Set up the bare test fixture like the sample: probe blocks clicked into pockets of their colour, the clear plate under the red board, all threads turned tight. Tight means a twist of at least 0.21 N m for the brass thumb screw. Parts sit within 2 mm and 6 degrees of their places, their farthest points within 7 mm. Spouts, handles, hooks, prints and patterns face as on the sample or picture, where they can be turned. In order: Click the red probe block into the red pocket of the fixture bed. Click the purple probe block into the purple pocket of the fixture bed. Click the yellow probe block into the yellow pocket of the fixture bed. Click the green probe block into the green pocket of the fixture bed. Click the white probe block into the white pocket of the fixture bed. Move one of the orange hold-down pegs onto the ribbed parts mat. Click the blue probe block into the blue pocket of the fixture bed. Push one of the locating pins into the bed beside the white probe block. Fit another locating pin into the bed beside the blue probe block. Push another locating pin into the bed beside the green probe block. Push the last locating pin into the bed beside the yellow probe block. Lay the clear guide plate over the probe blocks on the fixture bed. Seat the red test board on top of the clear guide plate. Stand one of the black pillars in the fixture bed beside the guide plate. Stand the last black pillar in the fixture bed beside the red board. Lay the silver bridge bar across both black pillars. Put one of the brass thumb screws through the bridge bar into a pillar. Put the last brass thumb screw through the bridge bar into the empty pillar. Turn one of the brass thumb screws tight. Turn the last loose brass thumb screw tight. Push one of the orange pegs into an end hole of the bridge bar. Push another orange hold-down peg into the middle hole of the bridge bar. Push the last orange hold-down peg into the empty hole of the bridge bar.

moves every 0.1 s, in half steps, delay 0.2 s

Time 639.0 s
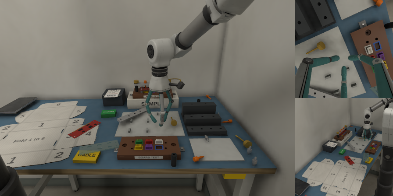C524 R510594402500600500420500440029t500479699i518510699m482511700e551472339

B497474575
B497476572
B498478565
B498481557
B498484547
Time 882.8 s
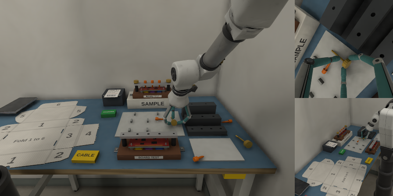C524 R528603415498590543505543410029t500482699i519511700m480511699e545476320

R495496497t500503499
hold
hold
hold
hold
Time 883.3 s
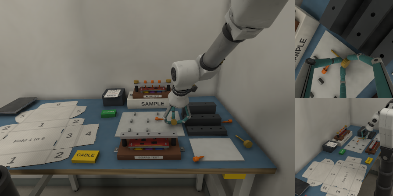C524 R528603415498590543505543410021t500488697i518507699m482507698e545476320

R493486496498500501500
R490472495494500502500
R483450491486502502500
R473432487478502504500
R461420480468504505500
R451412475461506508500
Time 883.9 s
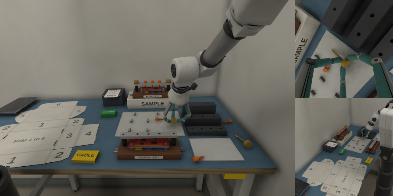C524 R528600414497591540504541409021t500488697i518507699m482507698e545475319

R445414471454506508500
R440416468452506508500
R437424465452506506500
R434432461452508506500
R432442460451508504500
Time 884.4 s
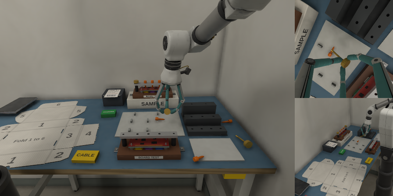C524 R519584408493599515499515401021t500488697i518507699m482507698e545473320

R431450458451508504500e490508566
R431458458451506504500
R431464458451506504500
R429470457451506504500
R429476457451506502500
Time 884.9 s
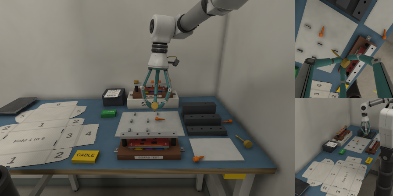C524 R505573398489598482494482402021t500488697i518507699m482507698e544474332

R431482458452506502500
R433488459452506502500
R435496459452506500500
R438500460452506500500
R441506463452506500500
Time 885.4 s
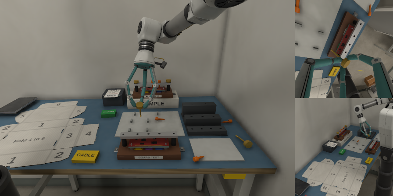C524 R491568388486586451490450414021t500488697i518507699m482506698e539479347

R445510469454504499500
R454518472458504500500
R462522478466502500500
R476524482477502501500
R484522488
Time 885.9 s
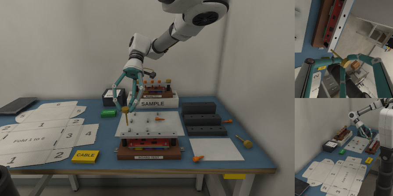C524 R479569379483566426488425435021t500488697i518507699m482506698e531488360

hold
hold
R498500499
hold
hold
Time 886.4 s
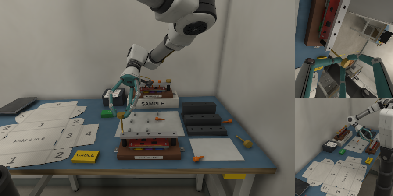C524 R476572377482558420487418444021t500488697i518507699m482506698e528492364

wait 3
R499498498
hold
hold
R499498496
R498500494502500499500
R498502492504500499500
R498502492506500498500
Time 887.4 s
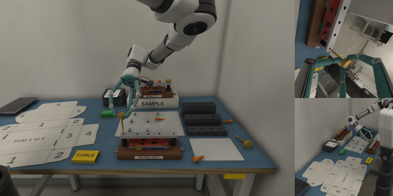C524 R476572377482558420487419443021t500488697i518507699m482506698e528492364

R498504494506500498500
R497504497
R497506497
R497506497
R498506499
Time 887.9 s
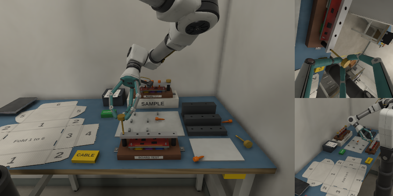C524 R477574376483561422487420441021t500488697i518507699m482506698e529492362

R498504499
hold
hold
hold
R497500497
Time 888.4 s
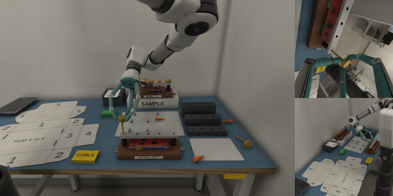C524 R476575376483561422487420441021t500488697i518507699m482506698e528492362

R497502497502500499500
R497506497
R497508497
R498510499
R498510499
R498508499
R498506499
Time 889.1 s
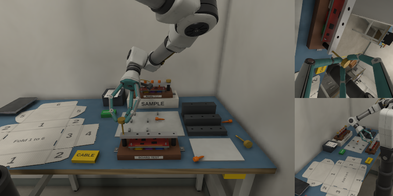C524 R476577376483561423487421440021t500488697i518507699m482506698e528493362

hold
hold
hold
hold
R498500499
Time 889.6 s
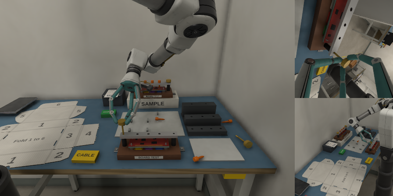C524 R476579376483561423487421440021t500488697i518507699m482506698e528494363

R498504499
R499508498
R499512496
R497510497
R497508497
R498506499
hold
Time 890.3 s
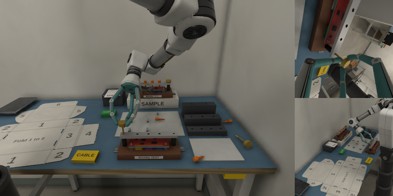C524 R476580376483561423487421440021t500488697i518507699m482507698e527495363

hold
hold
R497498497506500498500
R497498497514500498500
R498500494524500495500
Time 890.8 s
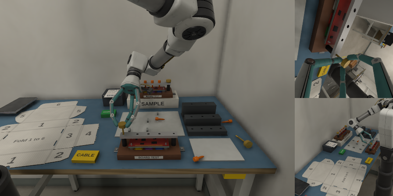C524 R476581376483561423487421440021t500488697i518507699m482506698e527495363

R498502492533500492500
R497504490539502490500
R495506491543502491500
R495510491543500491500
R496512493539500492500
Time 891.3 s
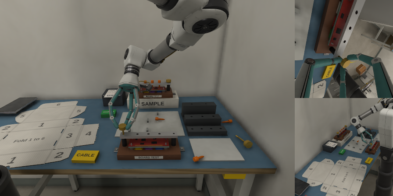C524 R477584376486576436483435426021t500488697i518506699m482506698e532491357

R496510495533500492500
R496506495524500495500t500502500m510498498
R497504497514500498500
Ri493498498m507499498
Rt500501499i498499499m503499499
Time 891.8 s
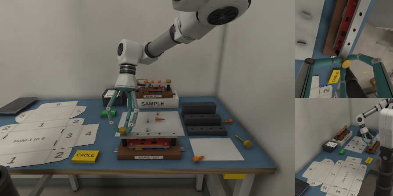C524 R476587376490589456480455413022t500487698i518507699m482507699e537486348

R498498499502500499500t500499500i501500500m500500499
Rt500498500i501501500m499501500
Rt500499500i502501500m499501500
Rt500498500i502501500m498501500
Rt500493500i504503500m496503500
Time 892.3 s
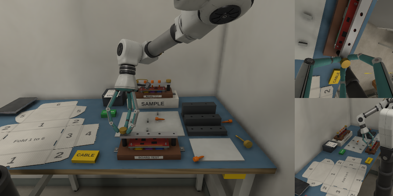C524 R477587376491590458480457412025t500485698i519508699m480507698e538486347

Rt500491500i503504500m496504500
Rt500493501m499504501
Ri500502501
Rt500499501i500501501
Ri500501500m500501500
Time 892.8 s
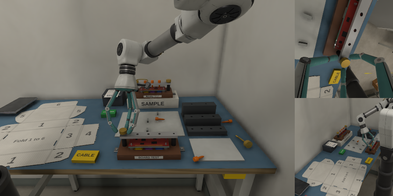C524 R477587376491590458480457412039t500475699i523512699m477512699e538486346

hold
Rt500499500
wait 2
R497488497
R498480499e503488497
R500468500e505484494
R507462502499502498500e507482489
R522464504500504494500t500504499i494497499m506497499e510478484
R543468504501510489500t500501500i499500500m501500500
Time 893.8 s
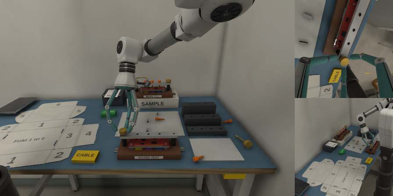C524 R477585376491590458480457412040t500473699i523513699m477513699e538485346

R573478501499514484500t500503499i496498499m505497499
R599484497499520477500t500498501i503502501m497501501
R622488495500522473500
R632490494500524473500
R638494494503522474500m499501500
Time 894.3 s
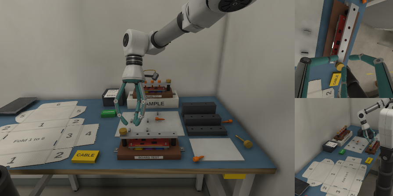C524 R487579377495591459471459414033t500476699i520511699m481511699e541480341

R638496494503522474500
R640500493503520474500
R639504491503520474500
R640506493503520476500
R638510492503520476500
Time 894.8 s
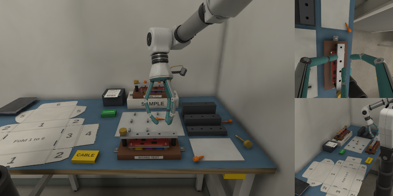C524 R516579376504591460450467420039t500474700i522513700m478513700e544475330

R639512491503520476500
R638516492505518475500
R638518494505518475500
R638522494507520475500
R636528493507520475500e498506515
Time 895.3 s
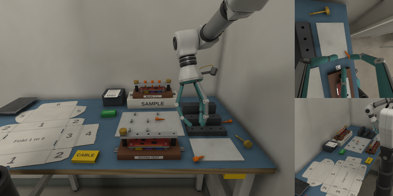C524 R546582375513591460435478428039t500474700i522513700m478513700e545474325

R634532493508522472500
R625536494508520472500
R615536495509520474500
R594532495508516479500
R569524494507514483500
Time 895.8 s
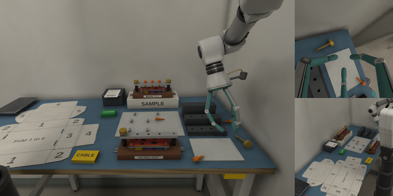C524 R575588374523589461422493438039t500474700i522513700m478513700e544475327

R539514497505508488500
hold
hold
hold
hold
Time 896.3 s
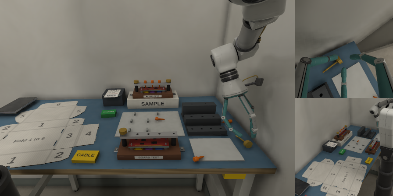C524 R589593373529588462416504445039t500474700i522513700m478513700e543478330

R499508496
R500518494500498500500
R503532491
R503540491
R503542491500498500500
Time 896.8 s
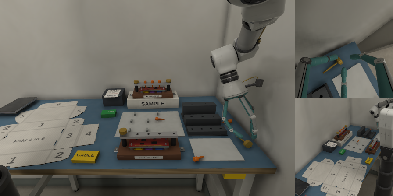C524 R590595373529588462416504445039t500474700i522513700m478513700e543479331

R503536491
R502526493
R500516494
R499508496
hold
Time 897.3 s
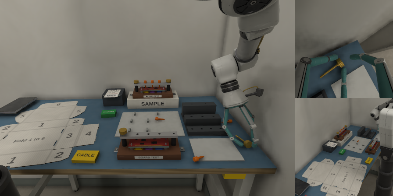C524 R591603372530588462417504444039t500474700i522513700m478513700e542482334

hold
hold
Rt500505500i495497500m504497500
hold
Rt500505500
Rt500501500m501500500
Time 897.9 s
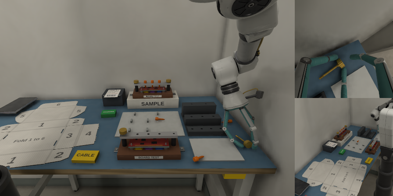C524 R591604371530588462417504444037t500475700i522513700m479512699e542483334

Rt500505498i495497498m506497498
Rt500509497i490494496m511493496
Rt500509497i489494496m512492496
Rt500508498m511490496
Rt500508498i496498499m510489496
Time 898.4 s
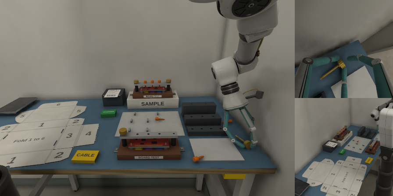C524 R591604371530588462417504444024t500480699i513507698m483512699e542483334

Rm509488496
Rm508488496
hold
hold
hold
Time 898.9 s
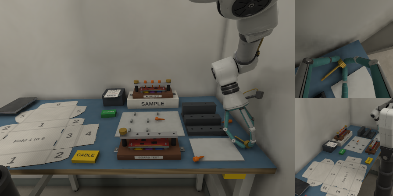C524 R591604371530588462417504444017t500481699i505503695m485512699e542483334

hold
R497494497t500509498m508487496
hold
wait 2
R496486499
R494476500500498500500
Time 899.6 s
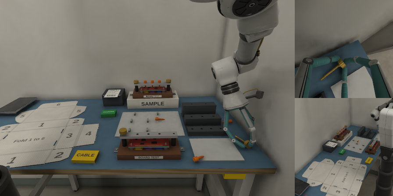C524 R591604371530588462417504444017t500480699i505503695m484512699e542483334

R484462503500494500500
R471456507501488502500m507487496
R448454516503478503500
R428458524504468505500
R405464531504462505500
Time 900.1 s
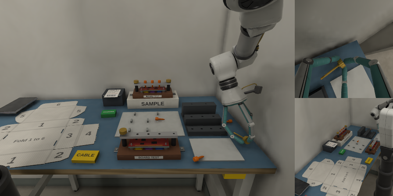C524 R589599373531588464420504441017t500480699i505503695m484511699e543480331

R390472537503458503500
R379480543503456503500
R375486544502456501500
R373492544501456502500e498498521
R372496545500456500500e495504533
